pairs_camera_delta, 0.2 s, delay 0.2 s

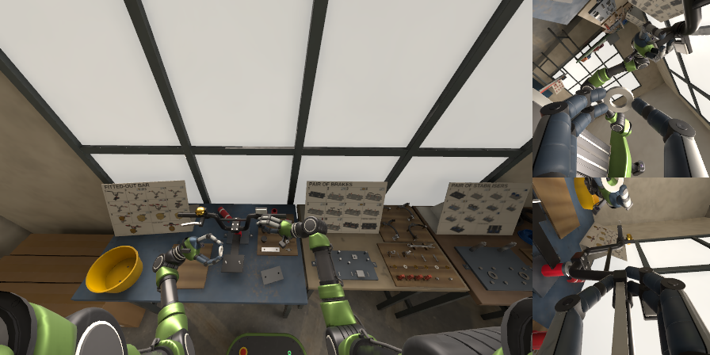R -26 202 781, -96 -18 20, -1 -71 -70, 11, tips 0 -15 145, 12 13 145, -12 13 146. L -187 285 697, 99 0 -16, 1 -99 10, 33, tips 0 23 145, 12 -29 145, -12 -26 146. Base. Camera 1703, 0 -72 -69

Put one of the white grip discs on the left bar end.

R: position x=-16 y=-4 z=+3 rotation rx=+0.9 ry=-0.1 rz=-0.5 grip=-11 thumb thumb_x=+0 thumb_y=+33 thumb_z=-20 index index_x=+0 index_y=-25 index_z=-12 middle middle_x=+0 middle_y=-28 middle_z=-14 | L: position x=+1 y=+0 z=-1 grip=-15 thumb thumb_x=+0 thumb_y=-11 thumb_z=-4 index index_x=+0 index_y=+7 index_z=-1 middle middle_x=+0 middle_y=+11 middle_z=-3 | base forward=+0 left=+0 turn_left=-0.1
